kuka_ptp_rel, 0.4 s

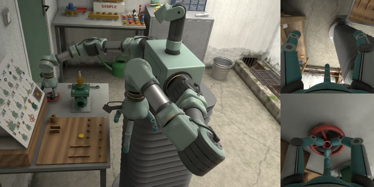R joints 70 46 -89 51 -117 84 -19, 568 -465 5, 0 0 -100, -100 0 0, 20, tips 0 -18 131, 15 9 132, -16 9 132. L joints 120 68 -82 137 -104 133 -35, 278 298 366, 0 0 -100, 50 -87 0, 142, tips 0 82 147, 71 -41 147, -71 -41 147. Torso joints 412. Base. Camera 487 890 967, -29 -77 -57, -95 29 9

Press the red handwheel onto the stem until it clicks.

R: PTP_REL {A1 2.04, A2 1.64, A3 -0.61, A4 3.21, A5 -0.71, A6 2.02, A7 0.84}
R: GRIP(4.9)
R: SET_thumb({thumb_x 0.0, thumb_y -2.0, thumb_z 1.2})
R: SET_index({index_x 2.4, index_y 0.9, index_z 3.3})
R: SET_middle({middle_x -2.0, middle_y 1.2, middle_z 2.2})
L: PTP_REL {A1 0.06, A2 0.11, A3 0.07, A4 0.12, A5 0.08, A6 0.02, A7 0.02}
